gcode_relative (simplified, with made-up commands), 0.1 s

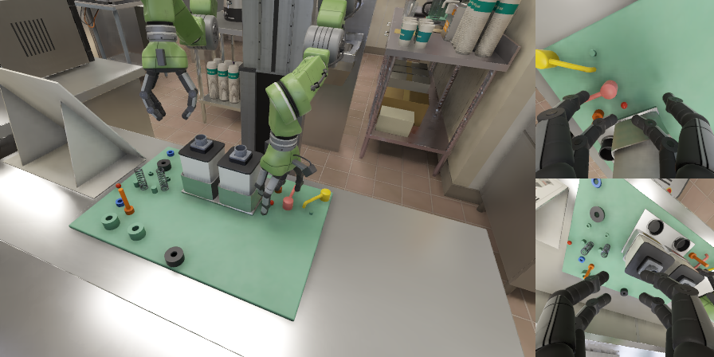R 451 -118 1054, 25 11 -96, -39 92 0, 43, tips 18 -29 146, 18 30 147, -18 29 147, -18 -29 147. L 473 150 887, -1 -3 -100, 86 -51 0, 104, tips 18 62 149, 18 -58 148, -18 -18 147, -18 18 147. Base. Camera 965 235 1353, -75 -17 -64, -25 97 4

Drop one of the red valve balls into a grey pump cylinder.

T1 G91 G1 X0.0 Y0.0 Z0.0 A0.0 B0.0 C0.0 S42.7
T2 G91 G1 X-0.1 Y0.2 Z-2.6 A0.0 B0.0 C0.0 S109.4
T2 M100 (thumb) 0.0 1.0 0.0
T2 M100 (index) 0.0 -1.1 0.1
